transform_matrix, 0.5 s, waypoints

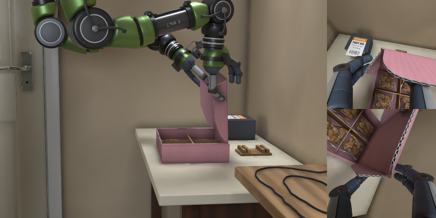R 598 -174 220, 54 35 -76, 71 30 64, 55, tips 0 -37 146, 12 35 147, -12 35 146. L 637 45 208, 70 -10 -71, -15 -99 0, 40, tips 0 28 145, 12 -28 146, -12 -29 147. Base. Camera -86 -1463 366, 35 93 -14, 94 -35 1
right matrix: -0.451 0.709 0.543 0.598 0.889 0.299 0.348 -0.174 0.085 0.639 -0.764 0.220; gripper: 0.055; thumb: 0.000 -0.037 0.146; index: 0.012 0.035 0.147; middle: -0.012 0.035 0.146
left matrix: 0.699 -0.145 0.700 0.637 -0.102 -0.989 -0.103 0.045 0.708 0.001 -0.707 0.208; gripper: 0.040; thumb: 0.000 0.028 0.145; index: 0.012 -0.028 0.146; middle: -0.012 -0.029 0.147
base: 0.000 0.000 0.000

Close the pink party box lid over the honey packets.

right matrix: -0.451 0.710 0.542 0.593 0.889 0.299 0.348 -0.161 0.085 0.638 -0.765 0.218; index: 0.012 0.035 0.146
left matrix: 0.688 -0.022 0.726 0.628 -0.005 -1.000 -0.026 0.035 0.726 0.014 -0.688 0.207; thumb: 0.000 0.030 0.146; index: 0.012 -0.029 0.146; middle: -0.012 -0.027 0.146
